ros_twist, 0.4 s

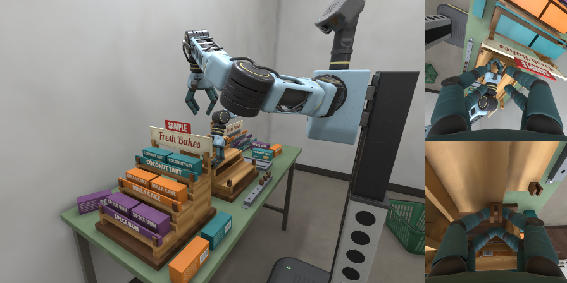R 488 156 134, -3 43 -90, -100 -1 3, 12, tips 18 -14 130, 19 14 131, -19 5 128, -19 -5 128. L 443 282 407, 9 -23 -97, 93 37 0, 30, tips 19 23 131, 19 -23 131, -19 -23 131, -19 23 131. Base. Camera 6 907 532, 51 -80 -31, -85 -53 0

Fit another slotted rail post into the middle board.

right_twist: {linear: {x: 0.000, y: 0.000, z: 0.000}, angular: {x: 0.00, y: 0.00, z: 0.00}}
right_gripper: {position: 0.027}
right_thumb: {thumb_x: 0.000, thumb_y: -0.039, thumb_z: 0.006}
right_index: {index_x: 0.000, index_y: 0.050, index_z: 0.009}
right_middle: {middle_x: 0.000, middle_y: 0.051, middle_z: 0.012}
right_ring: {ring_x: 0.000, ring_y: -0.048, ring_z: 0.012}
left_twist: {linear: {x: 0.000, y: 0.000, z: 0.000}, angular: {x: 0.00, y: 0.00, z: 0.00}}
left_gripper: {position: 0.030}
left_thumb: {thumb_x: 0.000, thumb_y: 0.000, thumb_z: 0.000}
left_index: {index_x: 0.000, index_y: 0.000, index_z: 0.000}
left_middle: {middle_x: 0.000, middle_y: 0.000, middle_z: 0.000}
left_ring: {ring_x: 0.000, ring_y: 0.000, ring_z: 0.000}
cmd_vel: {linear: {x: 0.000, y: 0.000}, angular: {z: 0.000}}
